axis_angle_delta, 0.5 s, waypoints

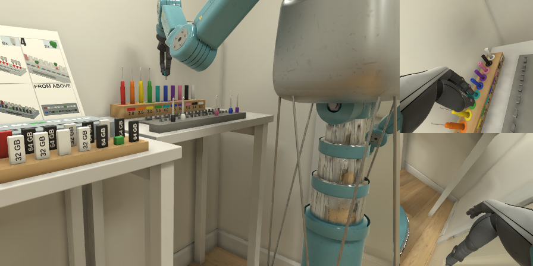R 151 -290 570, 1 0 -100, 100 1 1, 96, tips 15 -12 123, 21 106 124, 4 106 125. L 562 217 962, 2 0 -100, -94 33 -2, 4, tips 15 -37 124, 23 -55 125, 6 -57 125. Base. Camera -417 802 962, 78 -59 -19, -60 -80 2

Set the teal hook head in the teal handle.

right thumb: 0.0 0.0 0.0; index: 0.0 0.0 0.0
left position: 6.8 -0.2 -0.6; rotation: -0.07 -0.25 0.97 3.9; gripper: 0.0; thumb: 0.1 -1.2 -0.4; index: -0.1 0.5 -0.2; middle: 0.0 0.6 -0.3
base: 0.0 0.0 0.0
